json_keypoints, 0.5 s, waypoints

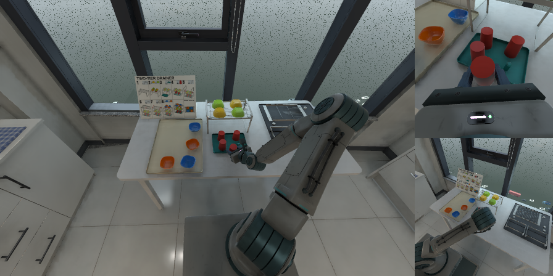R 544 -31 67, 78 29 -56, 42 -90 11, 46. Base. Camera 2 145 791, 66 -4 -75, -6 -100 0
{"arm": {"points": [450.7, -66.0, 133.4, 530.1, -0.9, 63.0, 557.8, -60.8, 70.1]}, "base": [0.0, 0.0, 0.000]}

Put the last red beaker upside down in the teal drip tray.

{"arm": {"points": [516.5, -91.0, 148.1, 607.9, -51.2, 73.8, 613.8, -115.7, 74.8]}}
